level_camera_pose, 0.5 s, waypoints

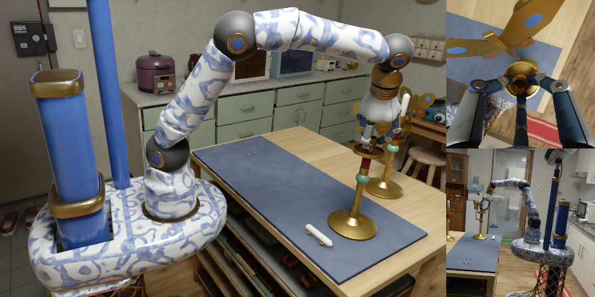R 392 336 780, 15 93 34, 33 27 -90, 25, tips 0 -23 147, 18 9 146, -15 11 145. Base. Camera 1410, 1 43 90, 100 -2 0
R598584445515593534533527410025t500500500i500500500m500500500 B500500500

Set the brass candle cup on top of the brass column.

R598584445515593535436536432010t499509496i488499496m507493497
